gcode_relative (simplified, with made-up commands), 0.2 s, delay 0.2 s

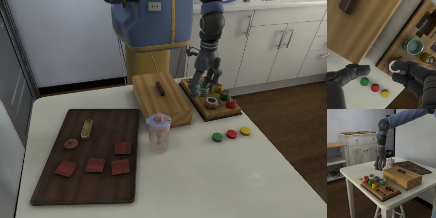R 724 -41 117, 1 1 -100, -49 87 1, 49, tips 0 -36 159, 15 35 161, -15 35 161. Camera 1389 -462 636, -73 29 -62, 34 94 3

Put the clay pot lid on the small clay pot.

G91 G1 X2.4 Y-47.9 Z10.5 A-0.2 B0.4 C6.2 S48.7
